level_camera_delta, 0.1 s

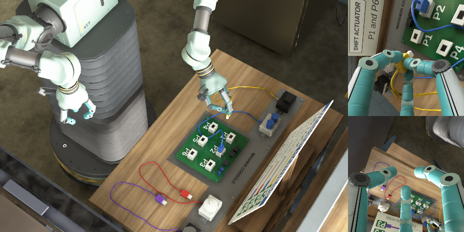R -329 1418 907, 0 100 0, 58 0 81, 34, tips 0 -25 147, 21 12 147, -21 12 147. L 147 1580 1022, 44 76 -47, -90 36 -26, 9, tips 0 5 141, 16 -5 146, -15 -4 146. Base. Camera 1701, -2 84 53, 100 2 0

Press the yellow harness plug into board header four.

R500500500500500500501t500499500i500500500m500500500 L474505496527534476502t500494496i466510477m535510476 B500500500
